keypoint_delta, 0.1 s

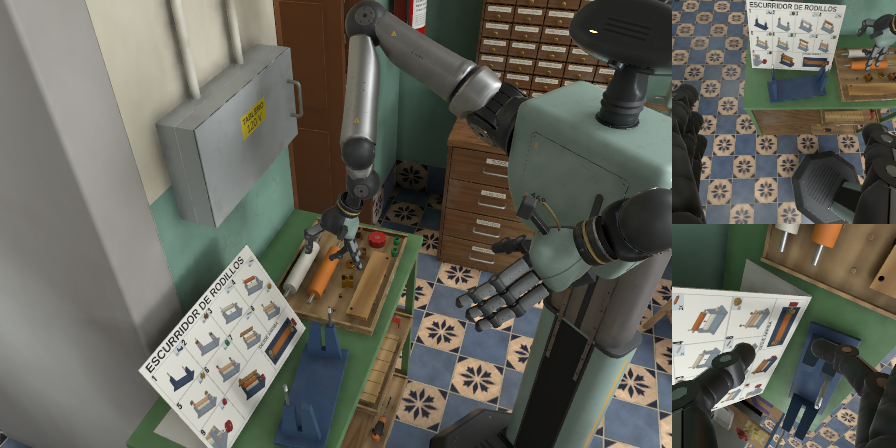R -67 925 1024, -44 90 1, 90 44 5, 46, tips 0 -33 145, 23 99 132, 0 30 147, -23 99 132. L 203 574 572, -67 68 31, 43 2 90, 126, tips 0 76 145, 23 -74 147, 0 -74 147, -23 -74 147. Base. Camera 1195, -2 63 77, 100 3 0

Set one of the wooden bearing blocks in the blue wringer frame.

R507529534501501527506503488t500501500i500503497m500500500r500503497 L500500501500500500500500500 B500500500
